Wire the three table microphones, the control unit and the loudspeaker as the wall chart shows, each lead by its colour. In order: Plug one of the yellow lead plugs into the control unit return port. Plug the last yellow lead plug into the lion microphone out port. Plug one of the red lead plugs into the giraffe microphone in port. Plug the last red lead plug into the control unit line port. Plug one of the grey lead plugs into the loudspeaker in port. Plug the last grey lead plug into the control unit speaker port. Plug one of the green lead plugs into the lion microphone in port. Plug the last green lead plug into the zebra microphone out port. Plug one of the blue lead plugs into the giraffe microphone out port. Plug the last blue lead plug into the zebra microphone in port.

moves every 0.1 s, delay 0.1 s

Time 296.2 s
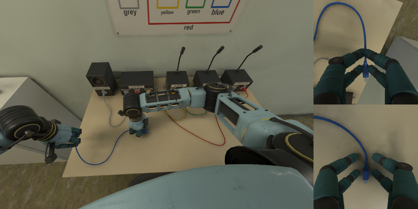C555 R479641313500600501535499594027t519478631i519521631m481520631r481479631e556583318 L414621291495599511405498470000t518502630i519493631m481489630r481511631e376561220 E483555

R505487507484500506500i500499500r500501500
R505490508481500507500
R504492509482500507500
R503493508484500506500
R503495505490500505500
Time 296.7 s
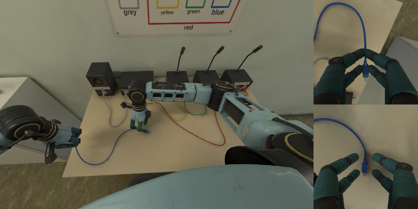C555 R480636315493598479534522592024t519480631i519520631m481520631r481480631e560582318 L414621291495599511405498470000t518502630i519493631m481489630r481511631e376561220 E483555

R502497502
R501499500498500501500
hold
hold
hold
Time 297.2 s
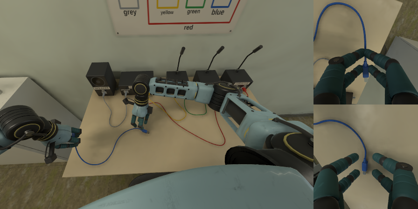C555 R481634317489595470533532589024t519480631i519520631m481520631r481480631e562583318 L414621291495599511405498470000t518502630i519493631m481489630r481511631e376561220 E483555

R501503499500501500500t500505500i500495500m500496500r500504500
R502507500
R502511501500502500500m500496500r500504500
R502511501501502500500t500502499i500496499m500496499r500504499
R501511501t500507497i500489496m500489496r500511496
